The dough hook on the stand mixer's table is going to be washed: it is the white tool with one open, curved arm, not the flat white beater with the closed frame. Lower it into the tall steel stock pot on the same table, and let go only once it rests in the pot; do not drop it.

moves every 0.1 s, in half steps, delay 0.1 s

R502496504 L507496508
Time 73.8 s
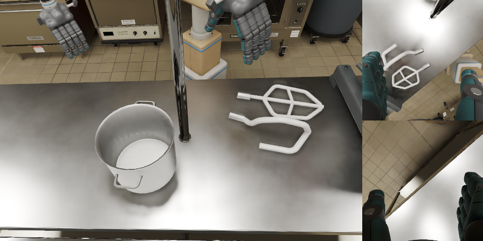C552 R354675509500600501568501427156t500404681i543593684m514593684r486593684l457593684e405634570 L531617418500600499431501573156t500597680i543407683m514407683r486407683l457407683e596541471

L505498508
R500496504 L503504510500498502500
L499516510502496506500
L497528512505492510500
L493540515507488514500
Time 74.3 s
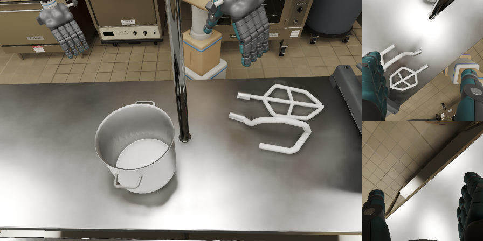C552 R353675509500600501568501427156t500404681i543593684m514593684r486593684l457593684e405634570 L530620418498600501430498571156t500597680i543407683m514407683r486407683l457407683e596542471

L485552517509484517500
R502498504 L482562521513482519500
L478568528516478521500
L474572532516472525500
L473576536518466527500e525564486
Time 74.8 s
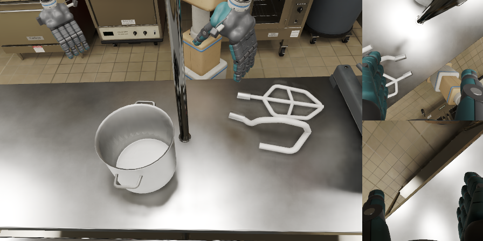C552 R354675509500600501568501427156t500404681i543593684m514593684r486593684l457593684e405634570 L523637421480597511421478557156t500597680i543407683m514407683r486407683l457407683e600552466

L473578540522462528500e525562490
L471576544526458530500e532572494
L470572550528454532500e538588499
L470566550532450532500e545596509
L471558548534446532500e547606517
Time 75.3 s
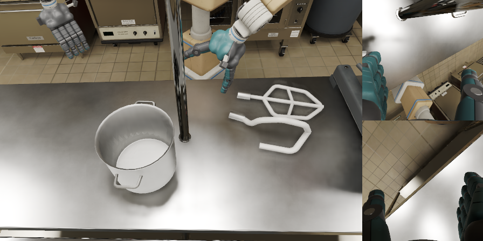C552 R354675509500600501568501427156t500404681i543593684m514593684r486593684l457593684e405634570 L512660430449584519417446515156t500597680i543407683m514407683r486407683l457407683e609571464

L473554544536442531500e550612528
L477544540540440531500
L483538535542438531500
L490532527544436529500
L498528522544436529500
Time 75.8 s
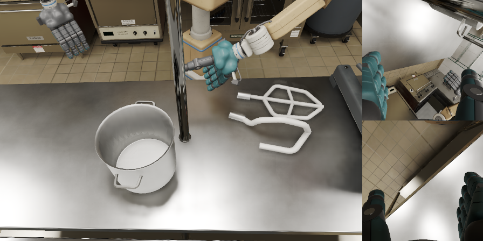C552 R354675509500600501568501427156t500404681i543593684m514593684r486593684l457593684e405634570 L505674439420559508445432451156t500597680i543407683m514407683r486407683l457407683e621597472

L507524516544436529500
L519522509544436527500
L526520504546436525500
L534520501544438525500
L542520499540442523500
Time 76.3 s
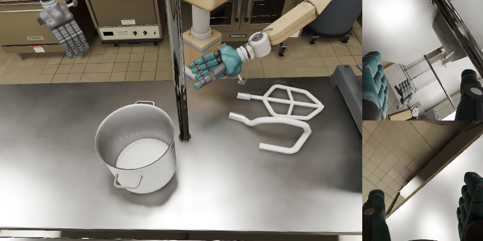C552 R354675509500600501568500427156t500404681i543593684m514593684r486593684l457593684e404633569 L508682440411539475505456411156t500597680i543407683m514407683r486407683l457407683e631620494

L550518500536444523500
L554518500534448522500
L554518502530452520500
L554516502525456518500
L552514504523460516500
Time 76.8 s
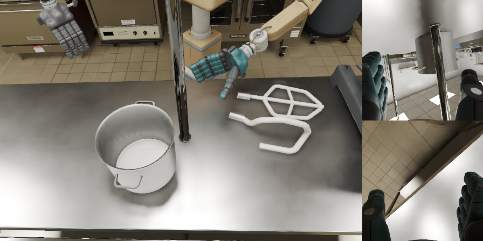C552 R354675509500600501568500427156t500404681i543593684m514593684r486593684l457593684e405633569 L520689440424535445556491417156t500597680i543407683m514407683r486407683l457407683e634632517

L547512507519466513500
L539510507515472511500
L533508506513478509500
L524504504508484505500
L516500505504490502500
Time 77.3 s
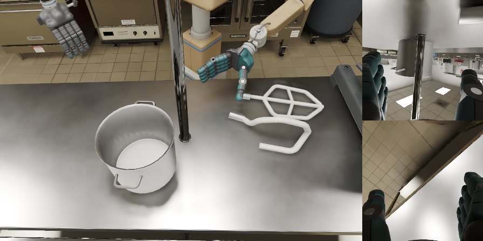C552 R354675509500600501568501427156t500404681i543593684m514593684r486593684l457593684e405633569 L531692441437537431576510436156t500597680i543407683m514407683r486407683l457407683e633635531

hold
hold
hold
L510492495502494504500t500495500i500505500m500505500r500505500l500505500
L517488487506486506500t500490500i500510500m500510500r500510500l500510500
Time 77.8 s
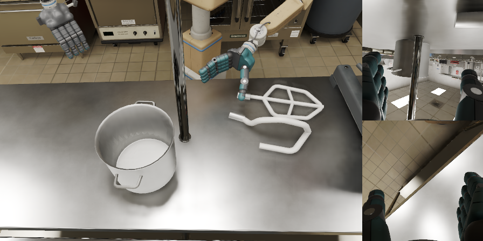C552 R354675509500600501568501427156t500404681i543593684m514593684r486593684l457593684e405633569 L532693441440537430578511439156t500597680i543407683m514407683r486407683l457407683e633635533

L527484480509478507500t500488500i500512500m500512500r500512500l500512500
L532482474513472509500t500489500i500511500m500511500r500511500l500511500
L534484473515468509500t500490499i500511500m500511500r500511500l500511500
L532488474515468511500t500490500i500511500m500511500r500511500l500511500
L532492476515468511500t500490500i500511500m500511500r500511500l500511500
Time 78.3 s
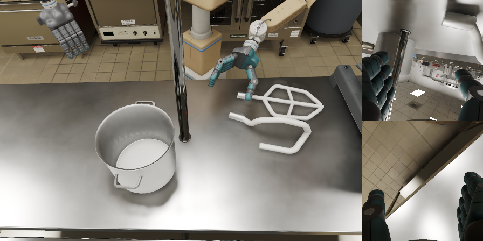C552 R354675509500600501568501427156t500404681i543593684m514593684r486593684l457593684e405633569 L540690434454542421589523461133t500582681i543423684m514423684r486423684l457423684e635631527

L532494478515470511500t500490500i500511500m500511500r500511500l500511500
L531496482515470509500t500490500i500511500m500511500r500511500l500511500
L529498484515470509500t500490500i500511500m500511500r500511500l500511500
L527500484517470509500t500490500i500511500m500511500r500511500l500511500
L527502484517468511500t500490500i500511500m500511500r500511500l500511500
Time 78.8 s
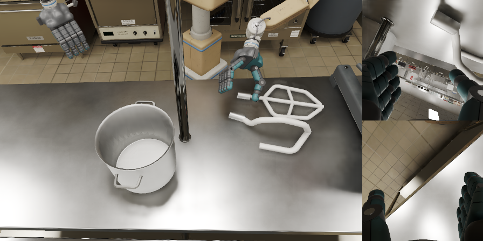C552 R354675509500600501568501427156t500404681i543593684m514593684r486593684l457593684e405633569 L548690427473550418593536491104t500569681i543439684m514439684r486439684l457439684e636628519

L525504484517470509500t500490500i500504500m500504500r500504500l500504500
L525504486517470509500t500490500i500504500m500504500r500504500l500504500
L523502488517470509500t500499500i500501500m500501500r500501500l500501500
L521502490515468507500t500491499i500506499m500506499r500506499l500506499
L521500490515468507500t500497500i500502500m500502500r500502500l500502500
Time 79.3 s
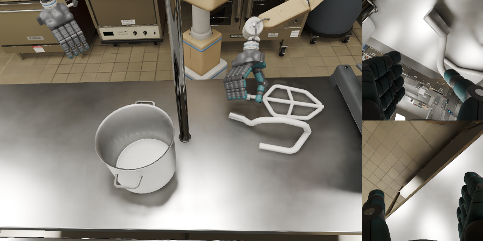C552 R354675509500600501568501427156t500404681i543593684m514593684r486593684l457593684e405633569 L555691423491561421587543524086t500559681i543447684m514447684r486447684l457447684e634625507

L521500490517468507500t500496500
L519498489517470507500t500494499i500502500m500502500r500502500l500502500
L515494489515468507500t500498500i500499500m500499500r500499500l500499500
L515490491512468505500t500499500
L516488493512468505500i500499500m500499500r500499500l500499500
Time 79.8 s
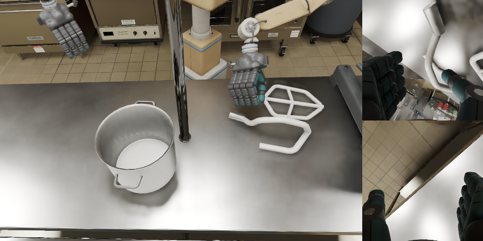C552 R354675509500600501568501427156t500404681i543593684m514593684r486593684l457593684e405633569 L560692419509571431572544554078t500554680i543450684m514450684r486450684l457450684e630622494

L514484493510472503500
L510482495508476503500
L506484498506480502500
L504488500504486502500
L504492502
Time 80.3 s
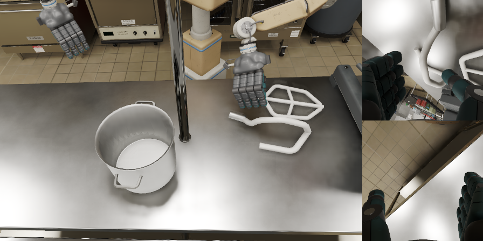C552 R354675509500600501568501427156t500404681i543593684m514593684r486593684l457593684e405633569 L563689417521577440555541573079t500554681i543449684m514449684r486449684l457449684e625618484

hold
L502494502500500500500
hold
hold
hold
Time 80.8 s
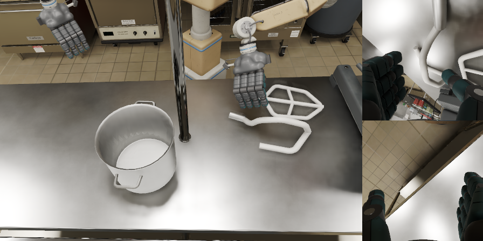C552 R354675509500600501568501427156t500404681i543593684m514593684r486593684l457593684e405633569 L563689417522578441554541574079t500554681i543449684m514449684r486449684l457449684e625617482

hold
L502494506
hold
L502494506
L502494504
hold
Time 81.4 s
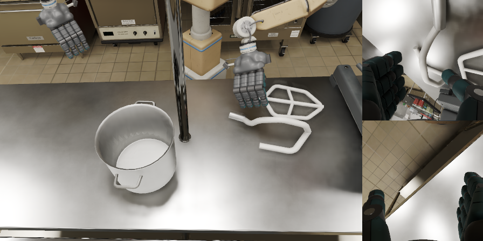C552 R354675509500600501568501427156t500404681i543593684m514593684r486593684l457593684e405633569 L563689418522578441554541574079t500554681i543449684m514449684r486449684l457449684e625617482

hold
L507508491t500497500i500503500m500503500r500503500l500503500
L512520479t500495500i500505500m500505500r500505500l500505500
L516534469
L517542463500500498500t500495500i500505500m500505500r500505500l500505500
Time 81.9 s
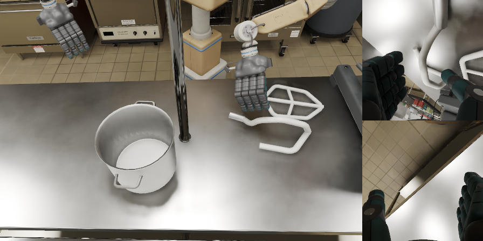C552 R354675509500600501568501427156t500404681i543593684m514593684r486593684l457593684e405633569 L565692414522578441554540574075t500552681i543452684m514452684r486452684l457452684e625619483

L517546461t500495500i500505500m500505500r500505500l500505500
L515546463500500500500t500495500i500505500m500505500r500505500l500505500
L514540469t500495500i500505500m500505500r500505500l500505500
L510530477t500495500i500505500m500505500r500505500l500505500
L507518485t500495500i500505500m500505500r500505500l500505500
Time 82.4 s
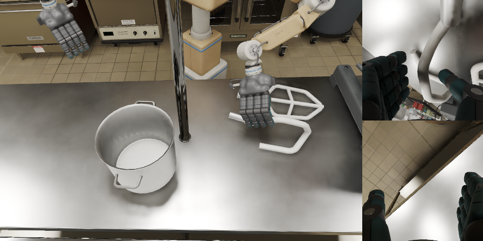C552 R354675509500600501568501427156t500404681i543593684m514593684r486593684l457593684e405633569 L569705404523578442554539574062t500547681i543458684m514458684r486458684l457458684e621633488

L505510492t500495500i500505500m500505500r500505500l500505500
L504504498t500495500i500505500m500505500r500505500l500505500
Lt500495500i500506500m500506500r500506500l500506500
Lt500494500i500506500m500506500r500506500l500506500
Lt500494500i500506500m500506500r500506500l500506500
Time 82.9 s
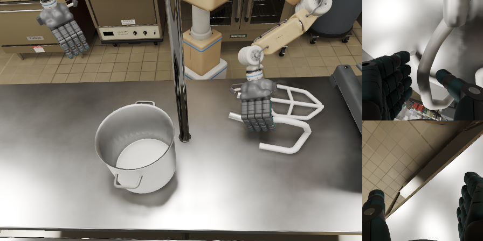C552 R354675509500600501568501427156t500404681i543593684m514593684r486593684l457593684e405633570 L570708402523578442554539574049t500541681i543466684m514466684r486466684l457466684e620636489

Lt500494500i500506500m500506500r500506500l500506500
Lt500494500i500506500m500506500r500506500l500506500
Lt500494500i500505500m500505500r500505500l500505500
Lt500494500i500505500m500505500r500505500l500505500
Lt500494500i500505500m500505500r500505500l500505500
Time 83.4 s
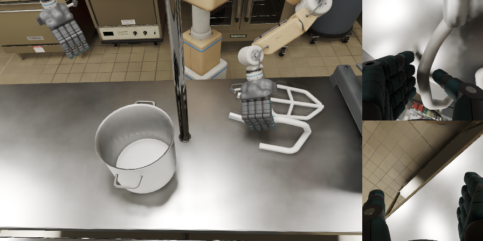C552 R354675509500600501568501427156t500404681i543593684m514593684r486593684l457593684e405633569 L570708402523578442554540574034t500534681i543474684m514474684r486474684l457474684e620636489

Lt500494500i500505500m500505500r500505500l500505500
Lt500494500i500505500m500505500r500505500l500505500
Lt500494500i500505500m500505500r500505500l500505500
Lt500494500i500505500m500505500r500505500l500505500
Lt500494500i500505500m500505500r500505500l500505500
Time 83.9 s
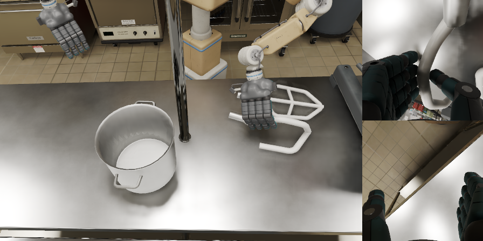C552 R354675509500600501568501427156t500404681i543593684m514593684r486593684l457593684e405633569 L570708402523578442554540574019t500526681i543481684m514481684r486481684l457481684e620636489

Lt500494500i500505500m500505500r500505500l500505500
Lt500494500i500505500m500505500r500505500l500505500
Lt500497500i500505500m500505500r500505500l500505500
Lt500500499i500505500m500502500r500505500l500505500
Lt500498499i500502500r500502500l500502500
Lt500488495i500504498m500503498r500504498l500504498
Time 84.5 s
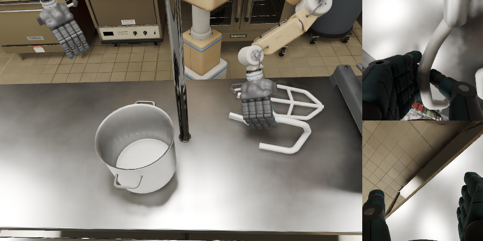C552 R354675509500600501568501427156t500404681i543593684m514593684r486593684l457593684e405633569 L570708402523578442554540574007t500522681i543489684m514489684r486489684l457489684e620636489

Lt500478491i500507496m500506496r500507496l500507496
Lt500472487i500510495m500510495r500510495l500510495
Lt500475488
Lt500482491m500508497r500508497l500508497
L498490504t500486493i500506498l500508497
L496488504m500507497
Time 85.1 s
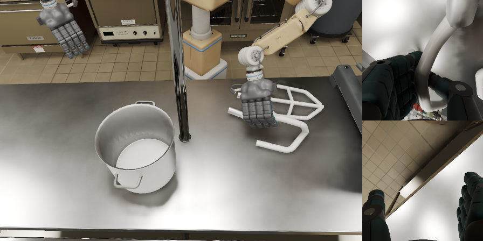C552 R354675509500600501568501427156t500404681i543593684m514593684r486593684l457593684e404633570 L570708402523578442554540574000t500509676i543494681m514493681r486493681l457494681e620637489

Li500506498m500507497
Lm500507497
Lt500486494
Lm500508497
L502490504l500508497
L502480502i500506498
